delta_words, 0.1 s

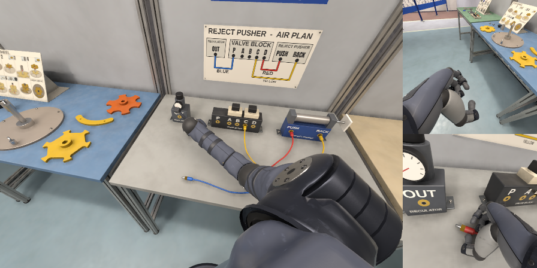R -43 632 646, -31 91 29, 68 0 74, 14, tips 17 27 106, 17 68 108, 7 44 74, -10 40 66, -21 39 60. L -545 397 -52, 19 81 56, 97 -8 -22, 14, tips 17 -26 107, 17 -68 108, 7 -43 74, -10 -40 66, -21 -39 60. Base. Head -42 45. Camera 635, 0 71 70, 100 0 0

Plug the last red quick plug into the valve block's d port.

R left 2 down 7 away 1 tipaway 0 open 1t500499501m500500499r500500500l500500500 L right 0 open 1t500500500m500500500r500500500l500500500 B500500500 E501500
